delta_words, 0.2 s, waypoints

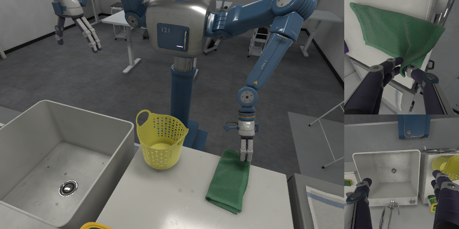R -315 258 651, 0 100 0, 95 0 -31, 126, tips 0 -75 146, 12 74 147, -12 74 147. L 303 591 440, 8 86 -51, 29 47 83, 0, tips 0 9 147, 12 -4 148, -12 -6 148. Camera 650, 2 66 75, 100 -4 0

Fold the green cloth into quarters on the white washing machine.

R up 1 near 1 tipaway 0 L right 9 down 23 away 4 tipaway 1 cw 1 tipright 1t500485493i500512494m500511495
